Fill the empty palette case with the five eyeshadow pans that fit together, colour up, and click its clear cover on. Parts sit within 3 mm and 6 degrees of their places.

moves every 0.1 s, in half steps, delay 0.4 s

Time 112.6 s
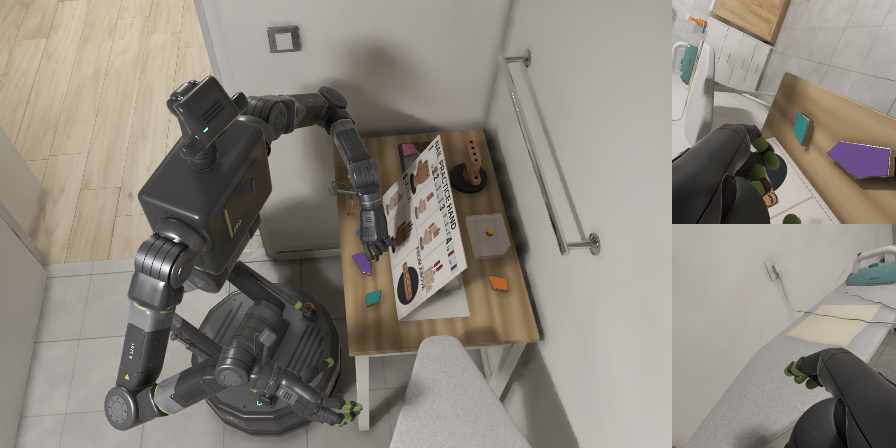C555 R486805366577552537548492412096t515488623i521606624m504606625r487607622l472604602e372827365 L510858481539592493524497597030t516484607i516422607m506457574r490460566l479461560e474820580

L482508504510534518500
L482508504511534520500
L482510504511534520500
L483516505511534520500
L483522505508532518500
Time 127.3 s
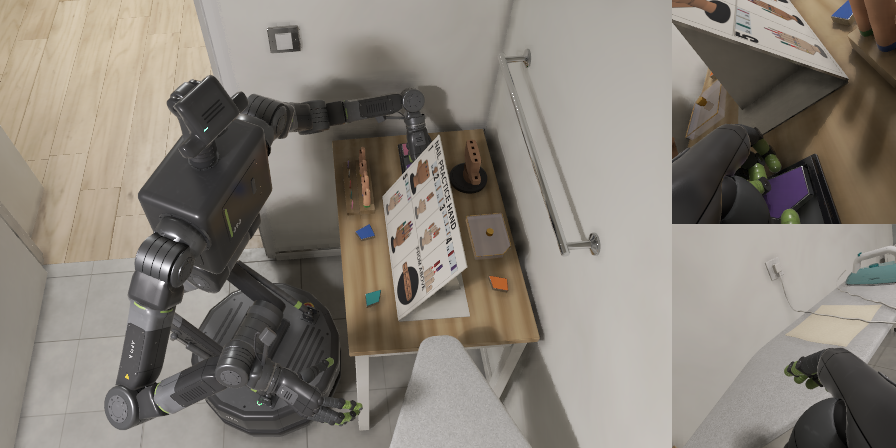C555 R486805366577552537548492412096t515488623i521606624m504606625r487607622l472604602e372827365 L540876567503600500478500597024t516480606i517426608m506456574r490460566l478461559e462829579

Lt500498499i500504498r500500499
Lt500494498i501507497m500500497r500500497l500500498
Lt501491497i502508496l501500497
Lm500500497r500500497
Lt500491497i501510496m500500497r500500497l501499497
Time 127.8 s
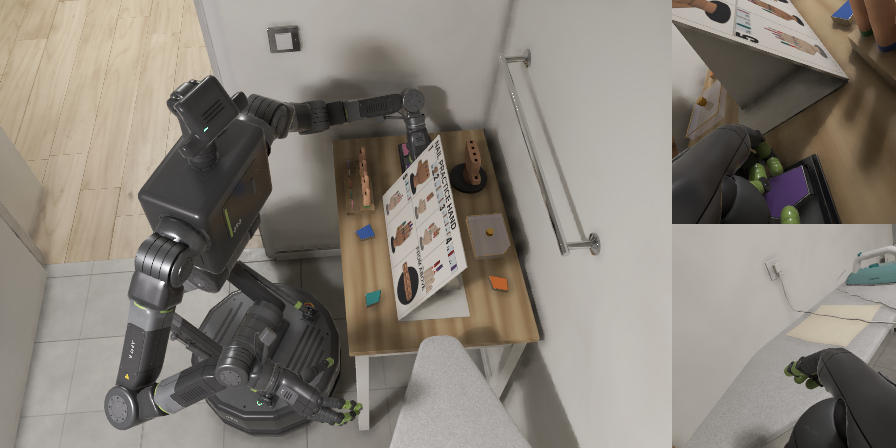C555 R486805366577552537548492412096t515488623i521606624m504606625r487607622l472604602e372827365 L540876567503600500478500597020t517478607i517431608m506456574r490460566l479461560e462828579

Lt500491497i501510496m500500497
Lm500500497r500500497l500500498
Lm500500497r500500497l500500498
hold
Lm500500497r500499497l500499498
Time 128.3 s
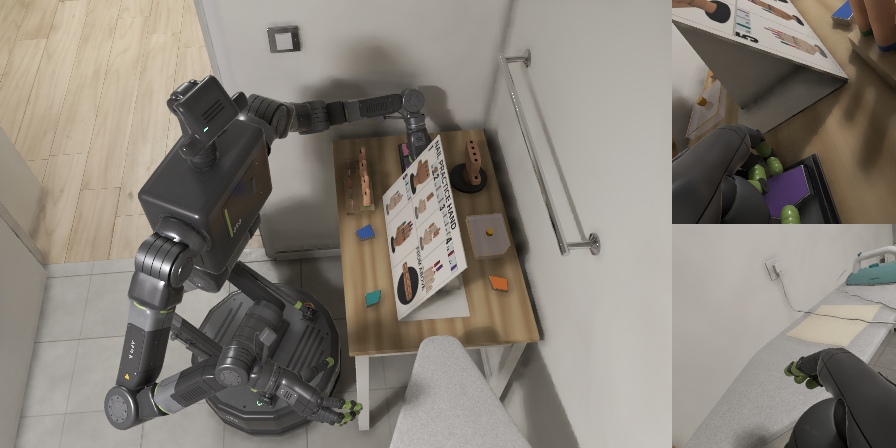C555 R486805366577552537548492412096t515488623i521606624m504606625r487607622l472604602e372827365 L540876567503600500478500597019t517477607i517431608m506456570r490460562l479461556e462828579

L500500500500498500500
L498500501500496500500m500500497l500499498
L496500501500494500500
Lm500499498r500499499l500499499
L497498499500498500500
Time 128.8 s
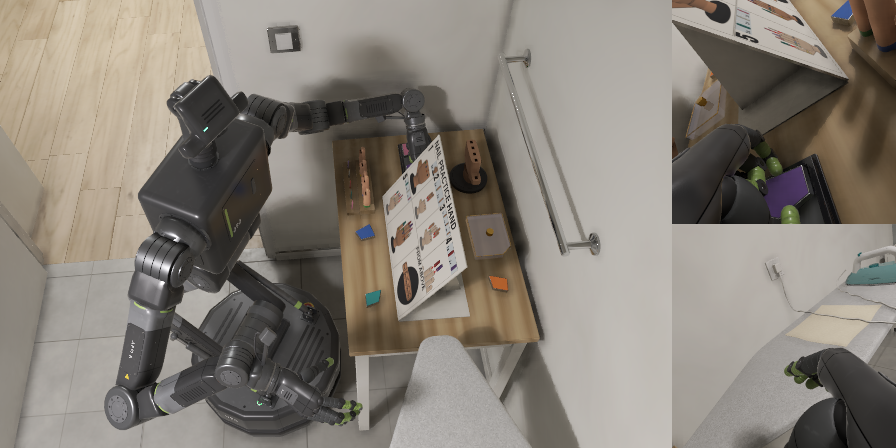C555 R486805366577552537548492412096t515488623i521606624m504606625r487607622l472604602e372827365 L540876567503600500478500597019t517477607i517431608m506456565r490459558l479460553e462828579

L499498498
Lr499498499l500499500
hold
hold
Lt500495498i501505498r500501500
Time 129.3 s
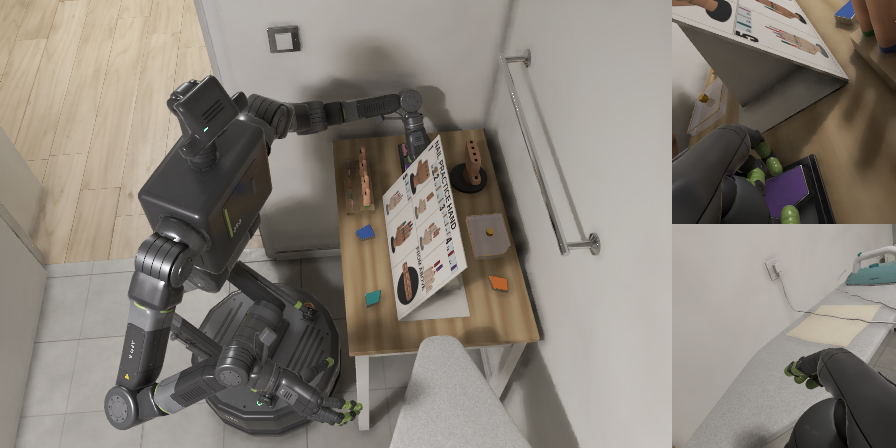C555 R486805366577552537548492412096t515488623i521606624m504606625r487607622l472604602e372827365 L539876567503600500474500597019t517477607i517431608m506455562r490458556l478459551e461829579

Lt499500500i500501500l500501500
Lt500501500i500499500
Lt500502500i500498500
Lt500503500i500497500
Lt500503500i500496500m500501503r500500502l501500501
Lt500501500i499497500m500501506r500501504l502502503
Lm500500507l501502505
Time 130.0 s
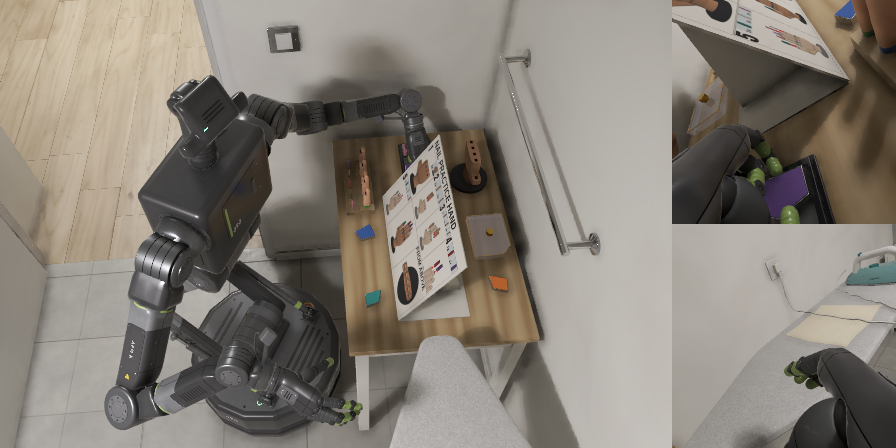C555 R486805366577552537548492412096t515488623i521606624m504606625r487607622l472604602e372827365 L539876567503600500474500597020t516478607i517431608m506455562r490458556l478459551e461829579

Lm500500506r500501506l500501503
Lm500500506l500500502
Lt500500499r500501504l500500502
Lr500500502
Lm500500501r500500502
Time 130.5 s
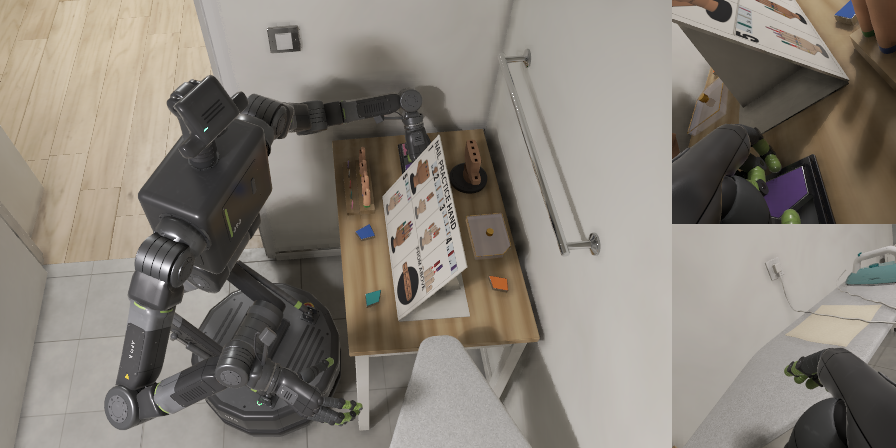C555 R486805366577552537548492412096t515488623i521606624m504606625r487607622l472604602e372827365 L539876567503600500474500597024t517480607i516426608m506456568r490459559l479460554e461829579

Lr500500502l501500502
hold
L500494500t500503500i500497499m500500501
L496476499501498497500t499504501i499496499l500500501
L491452497502496493500
L479432492502496487500i500498500
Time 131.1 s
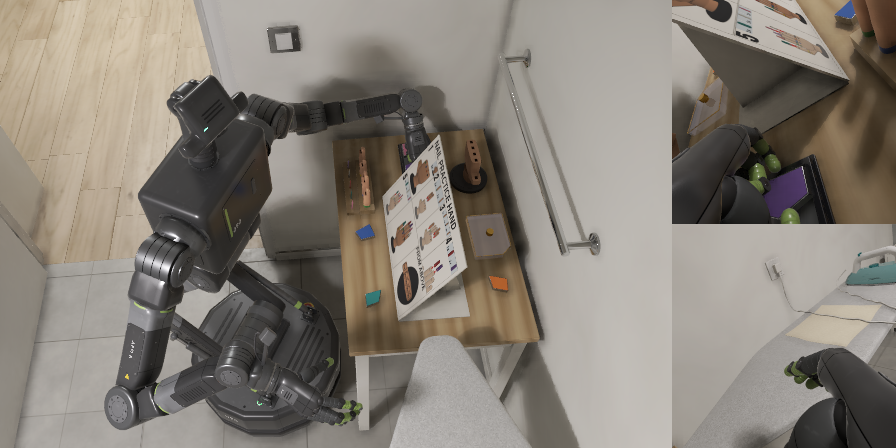C555 R486805366577552537548492412096t515488623i521606624m504606625r487607622l472604602e372827365 L539876567503600500474500597024t517480606i516426608m506456574r490460566l478461558e461829579

L471420488502494480500
L466414486502492474500e437516499
L465414482504492472500e438522490
L469410474501490470500
L475410468498490469500
